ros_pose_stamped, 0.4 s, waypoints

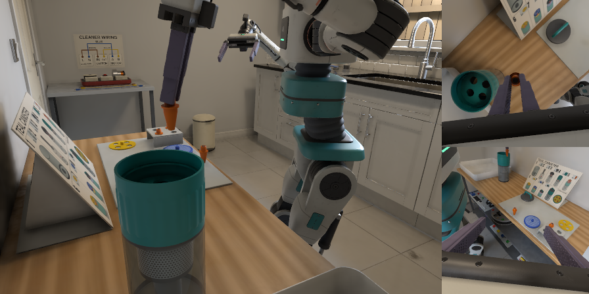R 314 -262 336, 19 85 -48, 97 -24 -4, 128. L 392 576 330, 24 -2 -97, -7 -100 1, 18. Camera 261 1101 429, 8 -94 -34, -100 -8 1
right_pose: {position: {x: 0.3139, y: -0.2616, z: 0.3357}, orientation: {x: -0.685, y: -0.521, z: -0.389, w: 0.327}}
right_gripper: {position: 0.1280}
left_pose: {position: {x: 0.3921, y: 0.5755, z: 0.3304}, orientation: {x: 0.992, y: -0.033, z: 0.123, w: 0.008}}
left_gripper: {position: 0.0181}

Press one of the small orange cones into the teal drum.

right_pose: {position: {x: 0.3140, y: -0.2615, z: 0.3357}, orientation: {x: -0.686, y: -0.521, z: -0.389, w: 0.327}}
left_pose: {position: {x: 0.4073, y: 0.7192, z: 0.3367}, orientation: {x: 0.982, y: 0.141, z: 0.124, w: -0.021}}
left_gripper: {position: 0.0000}
